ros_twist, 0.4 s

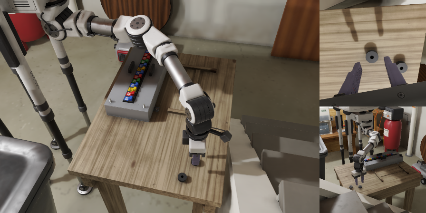R 768 -430 56, 1 0 -100, 0 -100 0, 45. Base. Camera 711 -937 856, -7 67 -74, 100 7 -4

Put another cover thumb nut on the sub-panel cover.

twist: {linear: {x: 0.001, y: 0.003, z: -0.093}, angular: {x: 0.00, y: 0.00, z: 0.00}}
gripper: {position: 0.024}
cmd_vel: {linear: {x: 0.000, y: 0.000}, angular: {z: 0.000}}
